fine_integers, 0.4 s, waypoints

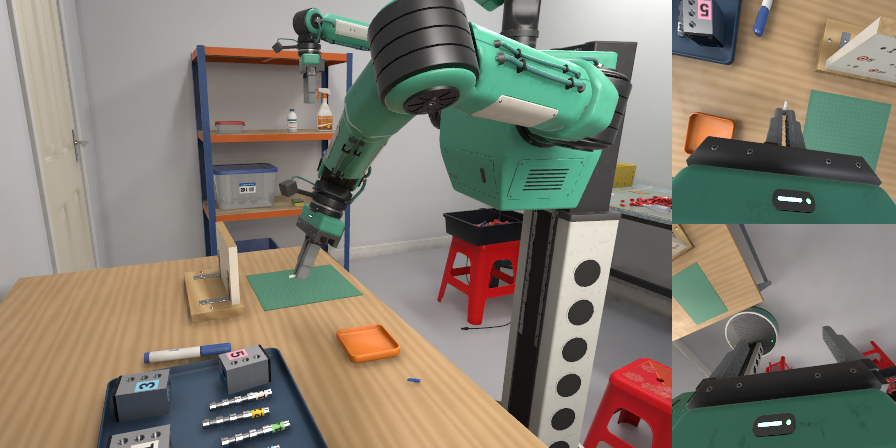R 443 -444 417, 0 0 -100, 0 -100 0, 110. L 522 126 98, 38 8 -92, 22 -98 0, 6. Base. Camera 588 904 406, -16 -95 -26, -99 16 1
44259,-44366,41738,-31394,-2,31,11000,52217,12589,9818,-30221,-3311,-6092,595,0,0,0

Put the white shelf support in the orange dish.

44275,-44367,41729,-31407,0,17,11000,43052,22755,9926,-30719,-3447,-4016,31,-5,-7,2
